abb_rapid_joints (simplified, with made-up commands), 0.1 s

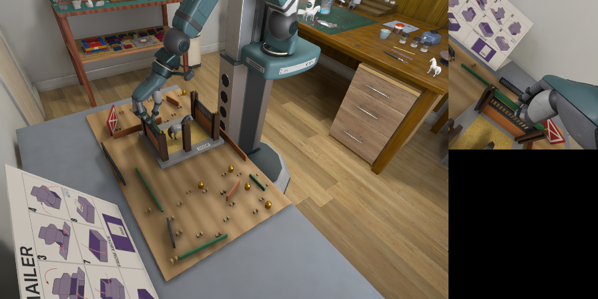R joints 84 31 107 2 8, 147 -591 143, 9 -4 -100, 0 -100 4, 0, tips 14 39 124, 23 54 125, 5 54 125. Torso joints 607. Base. Camera 785 -785 653, -56 43 -70, 56 83 6
MoveAbsJ [83.5,31.0,107.0,2.5,7.8], v10, fine, tool0;
g_MoveTo 0.4;
Set_thumb [14.3,38.7,123.7];
Set_index [22.8,54.1,125.3];
Set_middle [5.4,54.1,124.8];
Set_torso [607.5];
Set_base [0.0,0.0,0.0];

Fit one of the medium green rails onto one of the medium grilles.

MoveAbsJ [83.5,31.7,107.3,1.5,7.8], v50, fine, tool0;
g_MoveTo 0.0;
Set_thumb [16.0,56.2,116.7];
Set_index [21.0,44.3,121.3];
Set_middle [5.2,45.6,120.6];
Set_base [-0.1,0.0,0.0];
